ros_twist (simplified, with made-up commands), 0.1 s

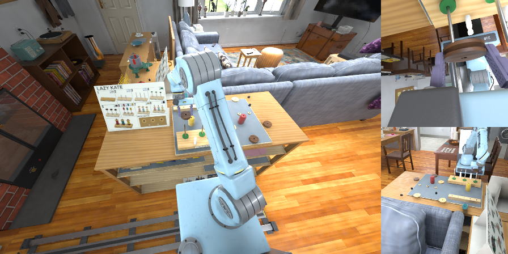R 513 138 196, -53 2 -85, -3 -100 0, 56. Base. Head -10 52. Camera 14 172 716, 61 -11 -79, -17 -98 0

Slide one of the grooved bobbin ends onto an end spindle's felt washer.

twist: {linear: {x: -0.033, y: 0.039, z: 0.002}, angular: {x: 0.00, y: 0.00, z: 0.00}}
gripper: {position: 0.048}
cmd_vel: {linear: {x: 0.000, y: 0.000}, angular: {z: 0.00}}
head: {pan: 0.00, tilt: 0.00}
